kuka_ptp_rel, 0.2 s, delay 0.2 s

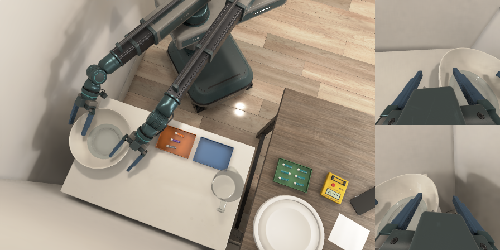R joints 73 67 60 31 -33 -16, 330 -845 73, 52 -71 -47, -86 -42 -30, 80. L joints -59 223 202 25 -32 -10, 540 -737 72, 25 -84 -48, -86 -42 29, 80. Torso joints 517. Camera 785 -556 1203, -23 11 -97, 43 90 0

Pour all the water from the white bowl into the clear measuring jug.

R: PTP_REL {A1 0.07, A2 0.7, A3 0.7, A4 0.18, A5 -0.13, A6 -0.23}
R: GRIP(40.0)
L: PTP_REL {A1 -0.08, A2 0.7, A3 0.7, A4 -0.13, A5 0.01, A6 0.16}
L: GRIP(41.6)
